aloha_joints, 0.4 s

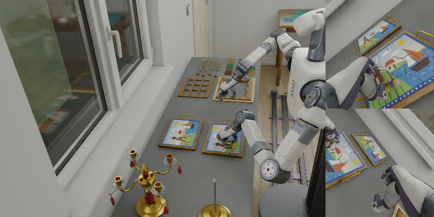R joints 54 87 -76 132 47 -45 45, 423 -305 123, 0 0 -100, 96 28 0, 33, tips 15 14 109, 15 80 110, 7 44 74, -10 40 66, -21 39 59. L joints 29 22 -64 116 12 -86 60, 423 -11 25, -10 -8 -99, -98 20 8, 25, tips 16 -19 107, 16 -73 108, 6 -45 63, -10 -43 56, -22 -42 50. Torso joints 664. Base. Camera 473 1370 1126, 17 -83 -53, -98 -15 -9
[0.514, 0.377, -1.115, 2.021, 0.208, -1.494, 1.045, 0.26, 0.016, -0.019, 0.107, 0.016, -0.073, 0.108, 0.006, -0.045, 0.063, -0.010, -0.043, 0.056, -0.022, -0.042, 0.050, 0.936, 1.513, -1.327, 2.307, 0.819, -0.786, 0.786, 0.34, 0.015, 0.014, 0.109, 0.015, 0.080, 0.110, 0.007, 0.044, 0.074, -0.010, 0.040, 0.066, -0.021, 0.039, 0.059, 0.664, 0.000, 0.000, 0.000]

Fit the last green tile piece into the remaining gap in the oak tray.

[0.504, 0.388, -1.077, 2.005, 0.283, -1.457, 1.034, 0.10, 0.017, -0.030, 0.104, 0.018, -0.061, 0.103, 0.006, -0.044, 0.063, -0.010, -0.043, 0.056, -0.021, -0.042, 0.050, 0.936, 1.513, -1.327, 2.307, 0.819, -0.787, 0.786, 0.35, 0.015, 0.014, 0.109, 0.015, 0.080, 0.110, 0.007, 0.044, 0.073, -0.010, 0.040, 0.066, -0.021, 0.039, 0.059, 0.664, 0.000, 0.000, 0.000]
